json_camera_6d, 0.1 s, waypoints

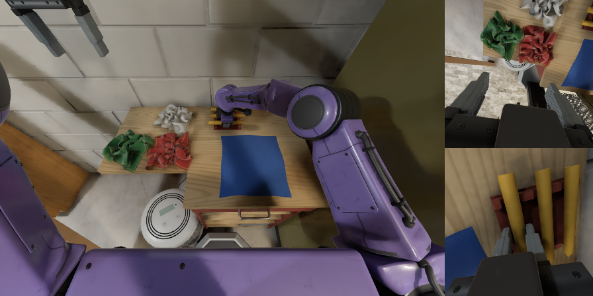R 19 -129 741, -1 27 96, 0 -96 27, 25. L -332 -229 343, 0 58 81, 100 0 1, 94. Base. Head 0 54. Camera 1411, 0 -58 -81
{"right": {"position": [0.019, -0.129, 0.741], "rotation": [-1.000, -0.002, -0.005, 0.000, -0.963, 0.268], "gripper": 0.025}, "left": {"position": [-0.332, -0.229, 0.343], "rotation": [-0.004, -0.812, 0.583, 1.000, -0.001, 0.006], "gripper": 0.094}, "base": [0.000, 0.000, 0.000], "head": [-0.001, 0.949]}

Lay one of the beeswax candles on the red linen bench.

{"right": {"position": [0.020, -0.129, 0.740], "rotation": [-1.000, 0.002, 0.002, -0.002, -0.962, 0.274], "gripper": 0.021}, "left": {"position": [-0.332, -0.229, 0.343], "rotation": [-0.004, -0.812, 0.583, 1.000, -0.001, 0.006], "gripper": 0.094}, "base": [0.000, 0.000, -0.001], "head": [-0.001, 0.946]}
